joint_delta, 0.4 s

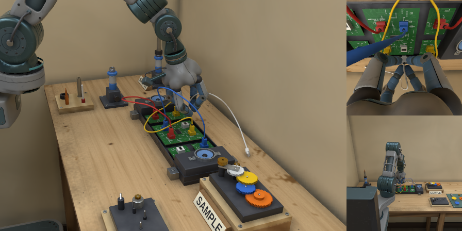R joints 34 -21 27 111 -6 23 -56, 640 -162 863, 32 3 -95, 65 72 24, 11, tips 0 -19 156, 20 0 156, 0 10 153, -9 0 153. Torso joints 574. Base. Camera 236 -1133 1359, 30 84 -45, 94 -33 3

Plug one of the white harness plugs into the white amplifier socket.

R500500500500500500500489t500513494i479498488m500488493r511500493
